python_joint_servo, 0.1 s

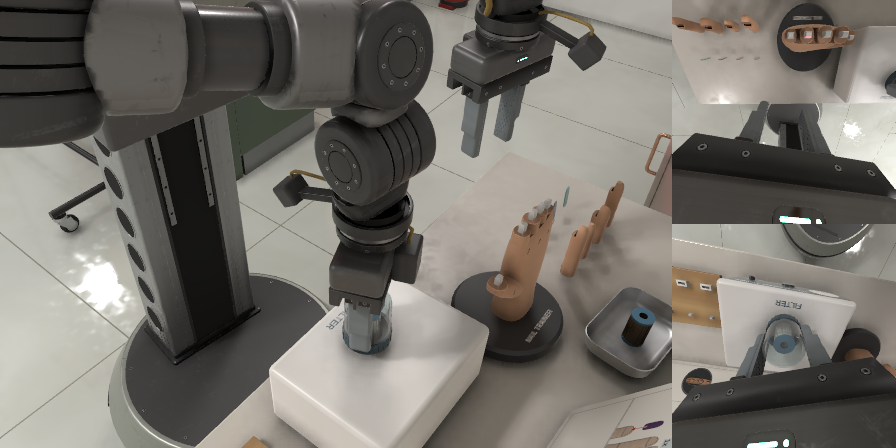R joints 109 13 -108 104 -72 14 150, 494 -93 881, 0 0 -100, -52 85 0, 47. L joints 123 21 -107 119 -71 25 2, 445 142 969, 0 0 -100, -9 -100 0, 44. Torso joints 629. Camera 782 -390 1375, -56 50 -66, 67 74 -1
right.servo_j([1.900, 0.222, -1.889, 1.819, -1.255, 0.250, 2.610])
right.gripper.move(0.047)
left.servo_j([2.148, 0.374, -1.874, 2.075, -1.237, 0.431, 0.033])
left.gripper.move(0.044)
torso.move(0.629)

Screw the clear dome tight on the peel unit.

right.servo_j([1.901, 0.224, -1.889, 1.820, -1.256, 0.252, 2.766])
right.gripper.move(0.037)
left.servo_j([2.149, 0.373, -1.873, 2.075, -1.238, 0.431, 0.034])
